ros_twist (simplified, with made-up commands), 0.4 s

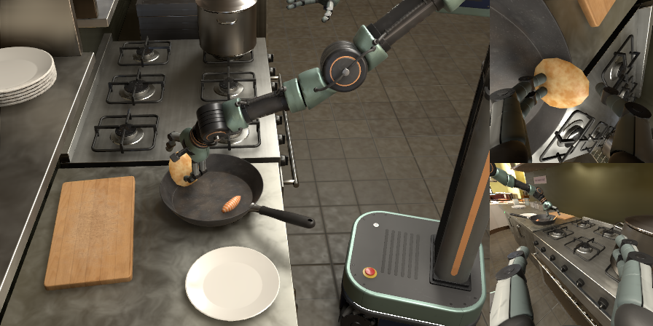R 486 -351 200, 46 88 -13, 89 -45 10, 126, tips 0 -75 146, 12 74 147, -12 74 147. L 683 368 61, 52 -28 -81, 71 -38 59, 75, tips 0 46 146, 12 -45 146, -12 -46 147. Camera 194 1445 974, 22 -75 -62, -96 -27 -1

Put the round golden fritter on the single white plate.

right_twist: {linear: {x: 0.000, y: 0.001, z: -0.070}, angular: {x: 0.00, y: 0.00, z: 0.00}}
right_gripper: {position: 0.126}
right_thumb: {thumb_x: 0.000, thumb_y: 0.000, thumb_z: 0.000}
right_index: {index_x: 0.000, index_y: 0.000, index_z: 0.000}
right_middle: {middle_x: 0.000, middle_y: 0.000, middle_z: 0.000}
left_twist: {linear: {x: 0.000, y: 0.000, z: 0.001}, angular: {x: 0.00, y: 0.00, z: 0.00}}
left_gripper: {position: 0.074}
left_thumb: {thumb_x: 0.000, thumb_y: 0.000, thumb_z: 0.000}
left_index: {index_x: 0.000, index_y: 0.000, index_z: 0.000}
left_middle: {middle_x: 0.000, middle_y: 0.000, middle_z: 0.000}
